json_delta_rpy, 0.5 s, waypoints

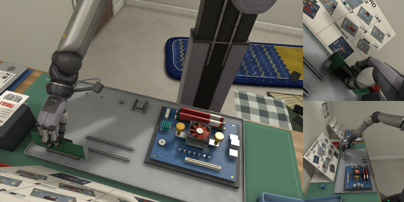R 509 -558 859, 19 -5 -98, 95 -26 19, 11, tips 13 27 105, 20 51 106, 5 51 106, -8 34 55. Base. Camera 832 -347 1361, -69 4 -73, 0 100 6

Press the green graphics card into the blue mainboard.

{"arm": {"position": {"x": -0.5, "y": -0.1, "z": 18.4}, "rotation": {"roll": -0.5, "pitch": -0.6, "yaw": 0.2}, "grip": 0.00, "thumb": {"thumb_x": 1.0, "thumb_y": 10.9, "thumb_z": -2.8}, "index": {"index_x": -1.0, "index_y": -2.0, "index_z": -1.0}, "middle": {"middle_x": 0.0, "middle_y": -6.1, "middle_z": -2.0}, "ring": {"ring_x": 0.0, "ring_y": 0.0, "ring_z": -3.3}}, "base": {"forward": 0.3, "left": 0.7, "turn_left": 0.0}}
